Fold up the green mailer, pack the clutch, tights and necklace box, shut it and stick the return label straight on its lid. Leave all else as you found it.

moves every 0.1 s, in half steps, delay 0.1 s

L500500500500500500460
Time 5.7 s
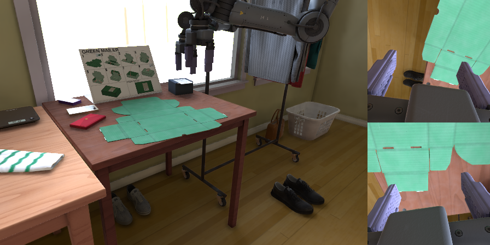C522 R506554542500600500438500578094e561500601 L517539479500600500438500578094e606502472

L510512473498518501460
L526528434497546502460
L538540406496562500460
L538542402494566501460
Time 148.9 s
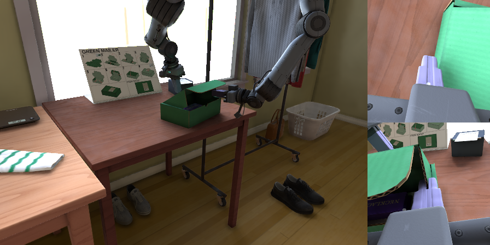C522 R540579544422507562562500578002e626502510 L498581549521594527578500438000e490489459

L507568492
L508564490
L505544493
L504520495
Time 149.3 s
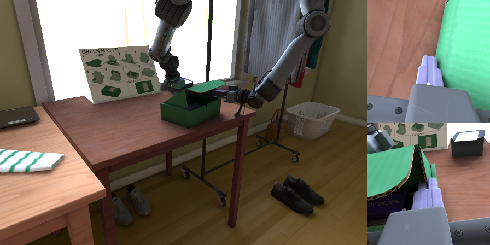C522 R540579544422507562562500578002e626502510 L500595548521594527578500438000e496490466

hold
hold
R500500500500500500514
hold
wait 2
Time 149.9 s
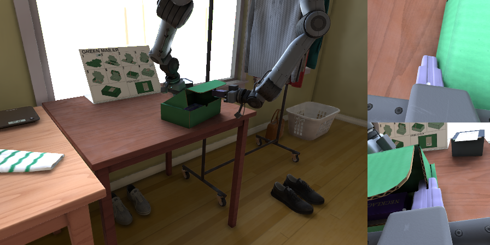C522 R540579544422508562562500578002e627502510 L500596548521594527578500437000e497490467

hold
R500500500
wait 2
R503500498
R509498492
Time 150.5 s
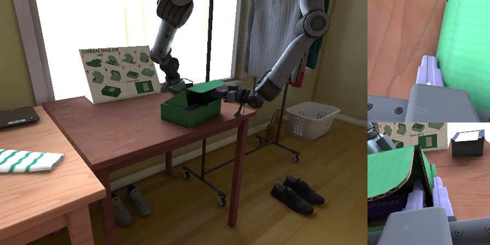C522 R539579544422507562562500578016e626502510 L500596548521594526578500437000e497490467

R521496485499500498496
R541490471495500496500
R554482469490500492500
R548472483480500482500e606474535
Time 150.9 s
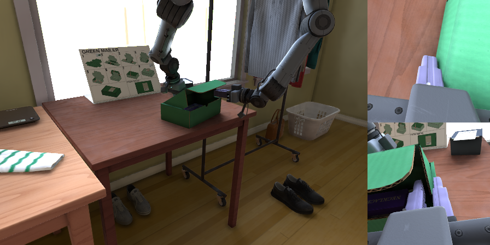C522 R544577541422509562562500578012e632501509 L500596548521594526578500437000e497490467

R537464504473498474500
R531456510468498470500
R520446502464498466500
R511434498461498460538
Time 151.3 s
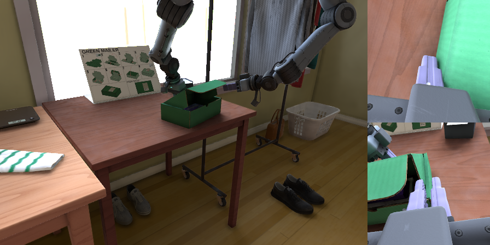C522 R553570540426535557562504578012e656494519 L500596547521594526578500437000e497490467

R500432488461496458500
R489438477465496460500
R470462457474498467500
R456490440485500474500e437532432
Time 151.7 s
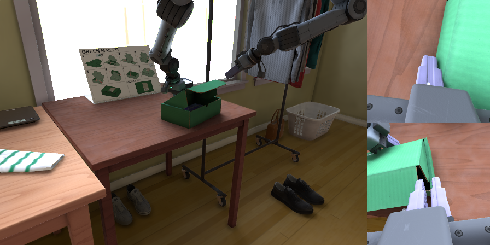C522 R554556537441570541562507578012e666488523 L500596547522594526578500437000e497490467

R448504431492500479500
R449506432493500481500
R457512437493500481500
R464518447495500484500
